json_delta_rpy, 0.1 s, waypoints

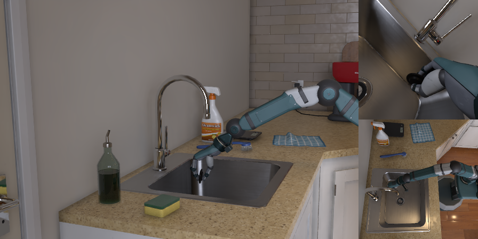R 779 108 870, 8 1 -100, 99 13 8, 6, tips 16 39 123, 21 59 125, 4 61 124. Camera 186 1733 1387, 38 -91 -16, -92 -39 -1

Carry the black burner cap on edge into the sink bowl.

{"arm": {"position": {"x": 1.3, "y": 1.0, "z": -50.8}, "rotation": {"roll": 1.2, "pitch": -11.5, "yaw": 0.0}, "grip": 0.00, "thumb": {"thumb_x": 0.9, "thumb_y": 12.6, "thumb_z": -4.9}, "index": {"index_x": -0.5, "index_y": -10.8, "index_z": -4.0}, "middle": {"middle_x": 0.2, "middle_y": -4.9, "middle_z": -2.3}}}
